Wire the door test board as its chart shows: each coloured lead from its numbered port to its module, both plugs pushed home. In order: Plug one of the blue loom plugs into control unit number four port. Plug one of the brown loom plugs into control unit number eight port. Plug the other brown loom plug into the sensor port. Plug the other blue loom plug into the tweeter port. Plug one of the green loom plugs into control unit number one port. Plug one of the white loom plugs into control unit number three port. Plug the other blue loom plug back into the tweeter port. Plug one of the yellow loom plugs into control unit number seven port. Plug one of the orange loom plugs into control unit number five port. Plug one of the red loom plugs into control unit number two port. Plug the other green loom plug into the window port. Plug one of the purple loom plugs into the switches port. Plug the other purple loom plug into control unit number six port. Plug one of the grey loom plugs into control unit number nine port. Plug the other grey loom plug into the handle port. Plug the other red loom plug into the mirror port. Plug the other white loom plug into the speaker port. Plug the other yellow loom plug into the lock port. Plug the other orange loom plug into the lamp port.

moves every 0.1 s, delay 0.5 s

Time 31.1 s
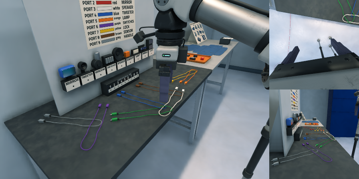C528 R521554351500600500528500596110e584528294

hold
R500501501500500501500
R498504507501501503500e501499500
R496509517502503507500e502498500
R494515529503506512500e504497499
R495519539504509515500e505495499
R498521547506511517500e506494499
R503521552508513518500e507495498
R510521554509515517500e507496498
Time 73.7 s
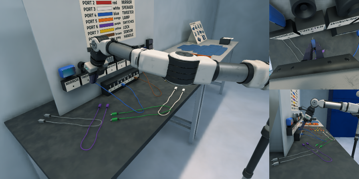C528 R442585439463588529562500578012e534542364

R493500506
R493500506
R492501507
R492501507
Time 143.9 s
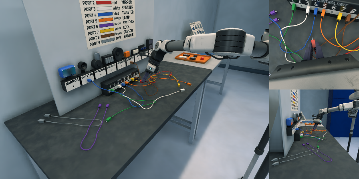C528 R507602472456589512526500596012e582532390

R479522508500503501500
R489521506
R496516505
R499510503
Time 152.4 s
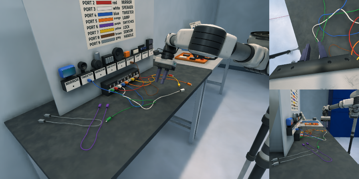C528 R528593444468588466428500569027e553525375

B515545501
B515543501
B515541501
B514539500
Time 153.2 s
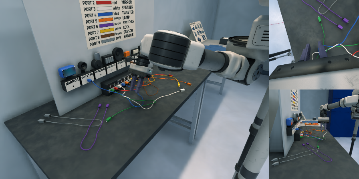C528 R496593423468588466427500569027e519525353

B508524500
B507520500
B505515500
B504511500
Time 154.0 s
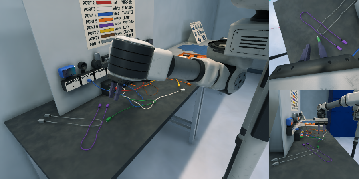C528 R471593406468588465427500569027e496525338

R494519502500493500500
R491525502500491500500
R492526503500491500500
R494522502500493501500
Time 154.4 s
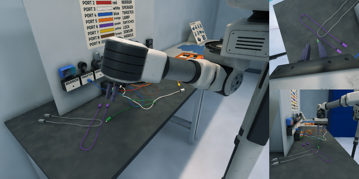C528 R468593405468588465427500568027e494525336

R495517502500494501500
R497510501501496500500e498503504
R498506501
R499503500500499500500
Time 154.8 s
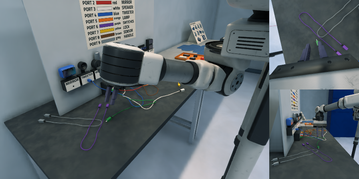C528 R466600405471588463422501562027e491529338

hold
R500501500
hold
hold
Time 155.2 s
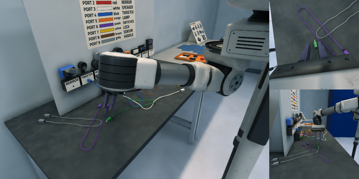C528 R464607406474588461417500555027e489533341

R501513501
R502525501500501500500
R502528501
R501522501500501500500
R501516501
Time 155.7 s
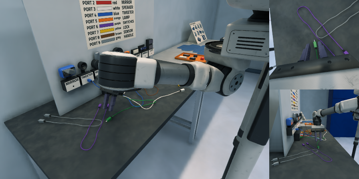C528 R464608406474588460416500554027e489533342

R500512501
R500508500
R500504500e500498499
R500502500
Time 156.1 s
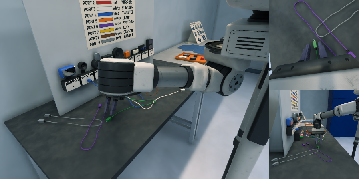C528 R464616406474588460416500555027e487538343

hold
hold
hold
R500500500500500500473
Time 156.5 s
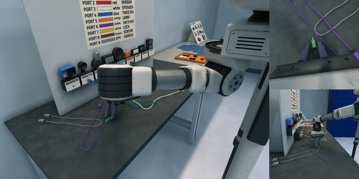C528 R465621407474588461417500555027e486542343

hold
hold
hold
hold
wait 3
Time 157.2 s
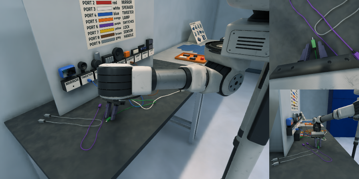C528 R465622407474588461417500555027e486541344

R500494500
R500485500
R500476499
R501471499
R501475500e504484497
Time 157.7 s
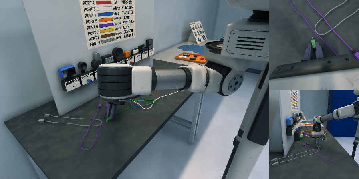C528 R465622407474588461417500555012e486541344

R500486500500500500500
hold
hold
hold
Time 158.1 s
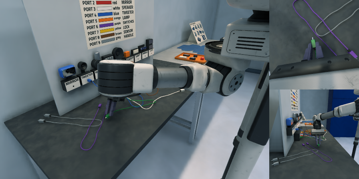C528 R465615406474588461417500555012e487538343

hold
R501491505500511500500
R503480510500523500500
R505470515500533500500e510479488
R506466519500538500500e512478486
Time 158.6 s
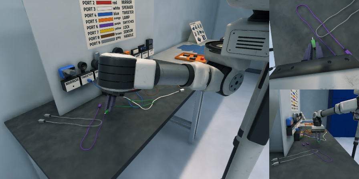C528 R465610406474588461417500555012e488534342

R506465523500541500500e513480485
R507467528500542500500e509492485
R508470534500543500500e502509489
R509472541500543500500e497514495
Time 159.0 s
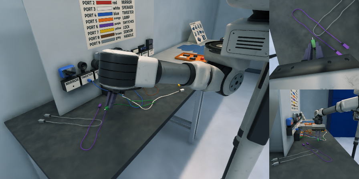C528 R465606408468588465426500568012e489532341

R507475546500542500500e495510503
R503478549500541500500e493508509
R493485548500537500500e490513514
R484493545500531500500e489513517
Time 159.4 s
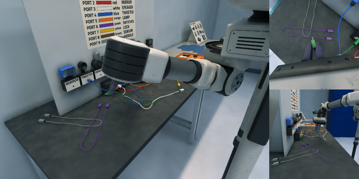C528 R468590420454588491482500598012e494525335

R478505537501520500500e489515519
R478513527501510500500e491512518
R481516518
R485513512
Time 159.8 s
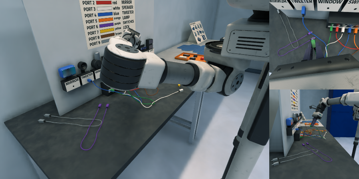C528 R470580439457588519540500591012e492529336

R490508508500500500500
R493504505
hold
R498500501
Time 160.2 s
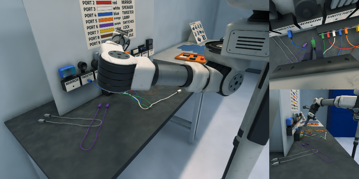C528 R461582453463588529562500578012e488535344

hold
hold
hold
hold
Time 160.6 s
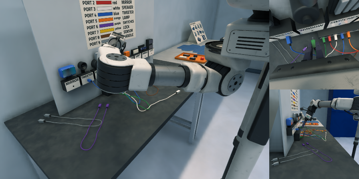C528 R457585456463588529562500578012e486537348

R498499505
R496499509
R495499510
R494500507
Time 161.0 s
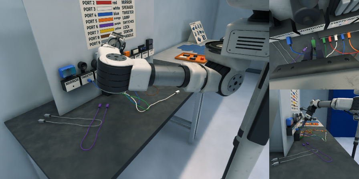C528 R457585456463588529562500578012e486537348

R493500505
R493500505
R493500505
R493499506
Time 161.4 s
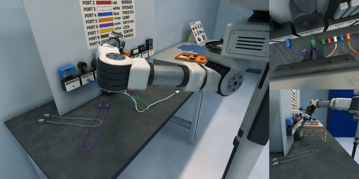C528 R456585458463588529562500578012e485537350

R493499506
R493499507
R494499506
hold
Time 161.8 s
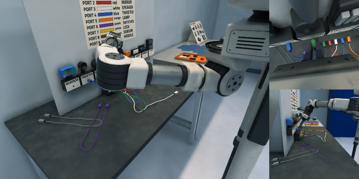C528 R453585460463588529562500578012e484538353

hold
R499500502e501497497
R501500499
R502500499
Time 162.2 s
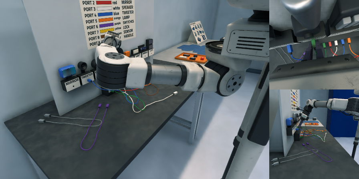C528 R451585461464589528562500578012e484538355

hold
hold
R502500499500500500515
hold
hold
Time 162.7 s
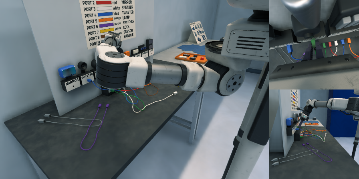C528 R451585461463588529562500578012e484538354

hold
hold
R501499500
R502494499
R506483496
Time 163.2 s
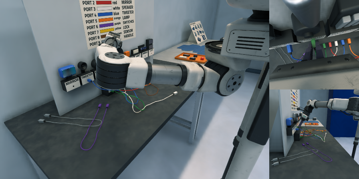C528 R452585461462588530562500579012e484538353

R512474485500504500500
R518473470500510500500e511490466
R517484456500518500500e516502448
R512500447499527499500e520520437
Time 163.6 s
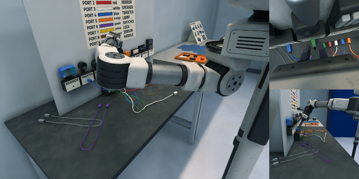C528 R452585461463588529562500578027e484538353

R504519446499535499500e521539440
R499534451500540499500e521549450
R495545463500539499500
R493549477500535500500
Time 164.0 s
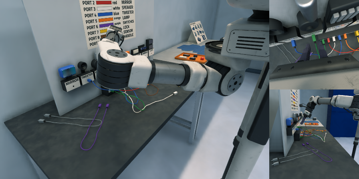C528 R457577455464588532567500574027e487534346

R493546492500528500500
R495541504500520500500e496526510
R498532512500512500500e493514514
R500521515
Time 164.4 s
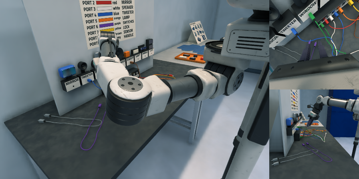C528 R460582434482588543593500537027e496547323

R500513513
R500507509499500501500
R500504505
R500501503500500500500
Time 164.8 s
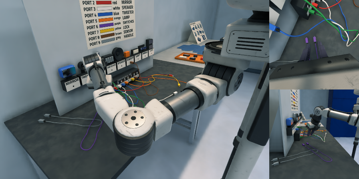C528 R458601429502588547600500497027e497564321

R500501501
hold
hold
hold
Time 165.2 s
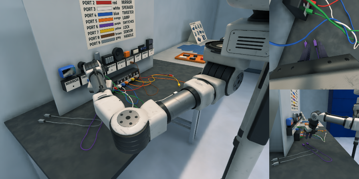C528 R458608434504588547600500492027e495567326

R500512500
R500525500
R500528500
R500522500e502509500
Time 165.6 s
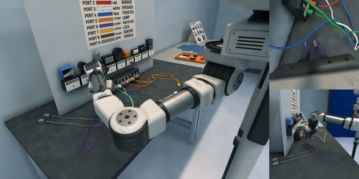C528 R458608435504588547600500492027e495567326

R501517500e502505498
R500512500
R500508500
R500504500
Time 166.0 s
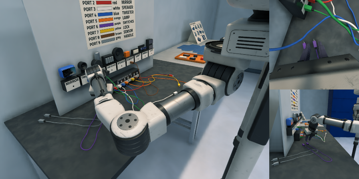C528 R458615435504588547600500492027e495570326

R500502500
hold
hold
hold
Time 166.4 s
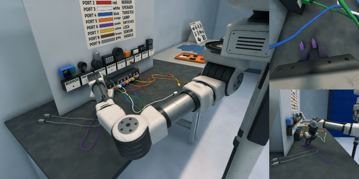C528 R458621435504588547600500492027e496573326

R500500500500500500473
hold
hold
hold
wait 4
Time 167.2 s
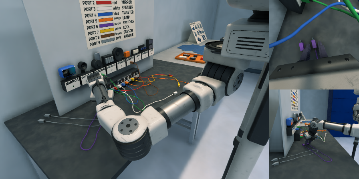C528 R458622435504588547600500492027e496574326

R500495500
R501485500
R501476500
R500470500
R499474501e497485500
R500487500
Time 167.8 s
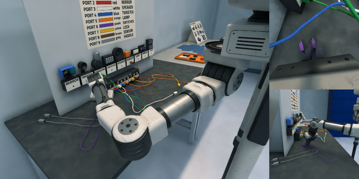C528 R458622435504588547600500492012e496574326

R500497500
hold
hold
R503488491500497500500
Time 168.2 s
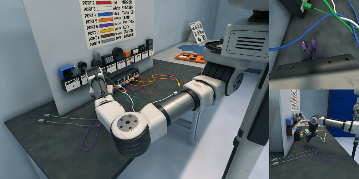C528 R458613435503588547600500492012e495570326

R506474483500494500500
R511460482500487500500e510479480
R517453489500481500500e509470482
R522452505500474500500e502461494
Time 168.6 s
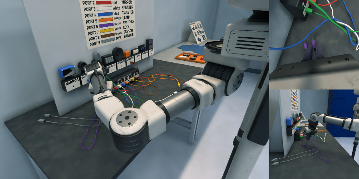C528 R458610435504588547600500492012e495567326

R525456521500469500500e493456511
R526465535500467500500e485453527
R525474543500468500500e480456543
R522482549500471500500e478459557
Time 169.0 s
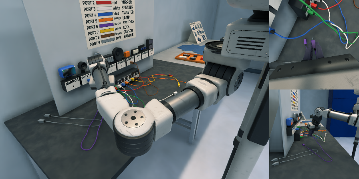C528 R461598429497588547600500506012e498563321

R519490552501474499500e481465565
R513498551501479500500
R506504547501484500500
R497511539500491500500
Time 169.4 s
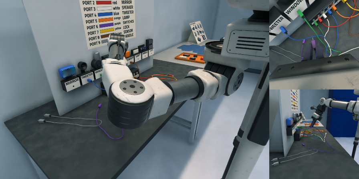C528 R471581439477588541588501547012e496546323

R489515530500496500500
R486515520
R487511513501499500500e498505511
R490507507
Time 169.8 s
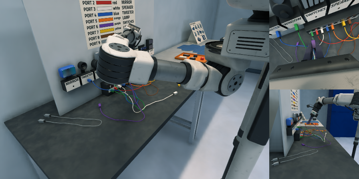C528 R477578460465588531567500574012e487531348

R494503505
R497502503
hold
R499500500
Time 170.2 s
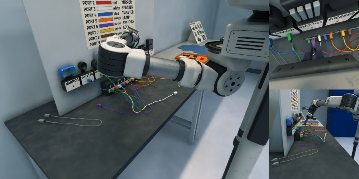C528 R473584471463588529563500578012e484533364

hold
hold
hold
R498501504
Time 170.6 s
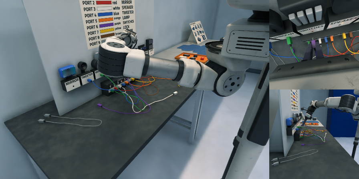C528 R471585473463588529562500578012e483533366

R495501509
R494501510
R494500507
R494500505
R493500505
R493500506
R493499506
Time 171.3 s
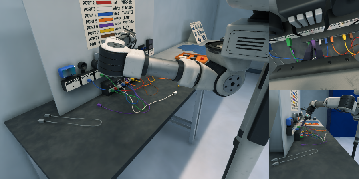C528 R469585475463588529562500578012e483534367

R493500506
R493500506
R494500505
hold
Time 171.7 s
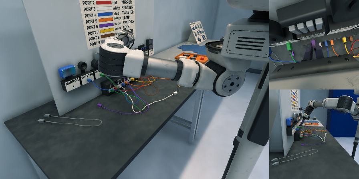C528 R467585478463588529562500578012e483535370

hold
R499500501
R501500499e501495497
R502500499e501495498
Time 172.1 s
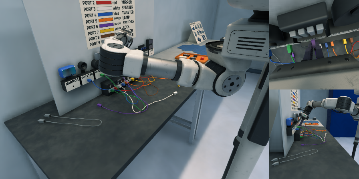C528 R465585479464589528562500578012e483535371

Re500499499
R502500499
hold
R502500499499500499515
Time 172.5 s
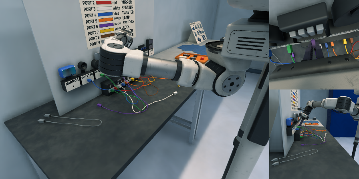C528 R465585479463588529562500578012e483535371

hold
hold
hold
R501500499500500500500
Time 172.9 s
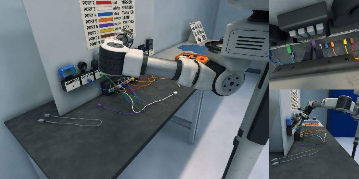C528 R465585479463588530562500578012e483535371

hold
R500498499
R504489497
R508478493
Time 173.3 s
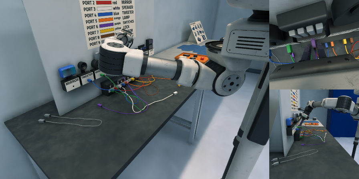C528 R466586479463588529562500578027e483535371

R513471483500501500500e505483483
R514471472
R509482459501503501500
R500494452501504502500
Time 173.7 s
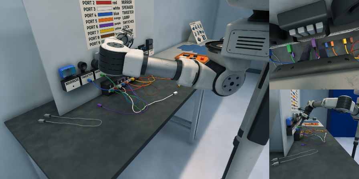C528 R466585478463588529562500578027e483535370

R493504449502504502500e510509442
R489507450502505501500e513513443
R485512451502505501500e516518443
R482515453502506502500e519522446
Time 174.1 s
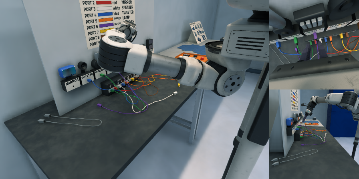C528 R471574470463588530563500578027e485529364

R479519455502506502500
R477521458502506502500
R475527466502505502500e519530465
R474534475502505502500e515527476
